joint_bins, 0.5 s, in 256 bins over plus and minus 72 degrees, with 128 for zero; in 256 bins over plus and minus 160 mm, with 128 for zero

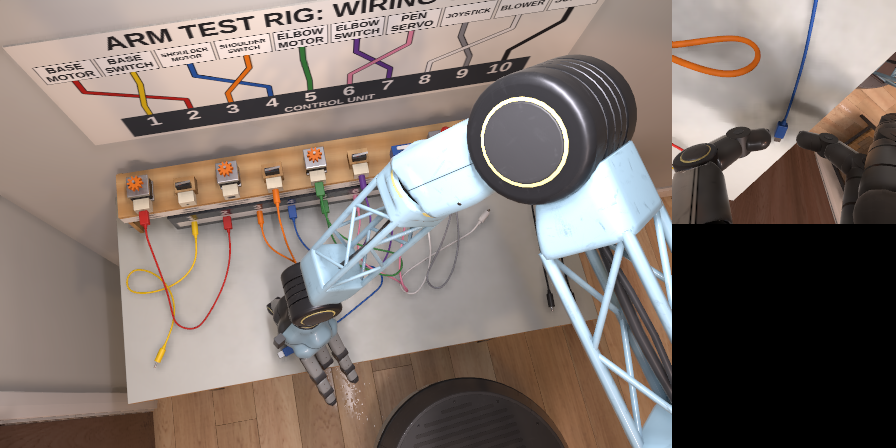R joints -8 68 33 112 -68 20 -117, 479 377 44, -13 17 -98, -89 -45 4, 30, tips 0 -28 158, 30 123 159, 0 25 160, -30 124 157. Torso joints 765. Base. Camera 362 338 1157, 28 -8 -96, -27 -96 0

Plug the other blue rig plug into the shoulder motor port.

126 132 126 125 126 127 127 42 128 129 128 128 128 128 128 126 127 128 128 128 128 128 128 128
